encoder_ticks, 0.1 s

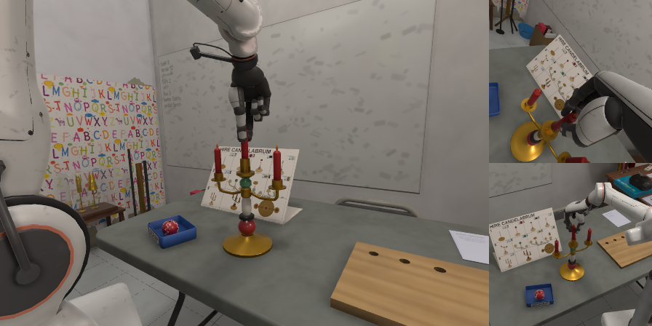R joints -23 -2 100 2 57 -46, 544 280 342, 0 -1 -100, 69 72 -1, 11, tips 22 49 176, 34 81 178, 9 82 178, -14 60 79, -31 60 72. Torso joints 419. Base. Camera 127 -311 378, 57 81 -16, 81 -58 -3
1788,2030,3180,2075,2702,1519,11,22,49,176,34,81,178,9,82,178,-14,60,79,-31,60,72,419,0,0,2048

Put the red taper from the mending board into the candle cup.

1788,2030,3187,2079,2694,1520,0,23,61,172,33,75,176,9,75,175,-14,61,79,-31,60,72,419,0,0,2048
